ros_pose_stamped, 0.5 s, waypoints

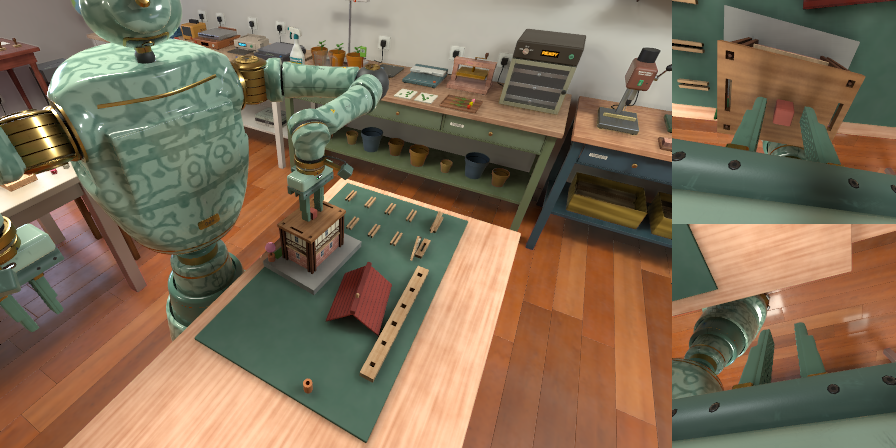R 374 -360 277, -1 0 -100, 24 -97 0, 24. L 363 169 163, 0 0 -100, 15 -99 0, 38. Base. Camera 894 -297 710, -53 55 -64, 72 70 1
right_pose: {position: {x: 0.3739, y: -0.3599, z: 0.2768}, orientation: {x: -0.992, y: -0.122, z: 0.005, w: 0.001}}
right_gripper: {position: 0.0239}
left_pose: {position: {x: 0.3626, y: 0.1694, z: 0.1629}, orientation: {x: 0.997, y: 0.076, z: -0.001, w: 0.000}}
left_gripper: {position: 0.0378}
base: {forward: 0.0000, left: 0.0000, turn_left: 0.000}

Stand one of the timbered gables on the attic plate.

right_pose: {position: {x: 0.3738, y: -0.3600, z: 0.2768}, orientation: {x: -0.992, y: -0.122, z: 0.005, w: 0.001}}
left_pose: {position: {x: 0.4074, y: 0.2209, z: 0.1838}, orientation: {x: 0.996, y: -0.092, z: -0.001, w: 0.001}}
left_gripper: {position: 0.0258}
base: {forward: 0.0001, left: 0.0000, turn_left: 0.000}
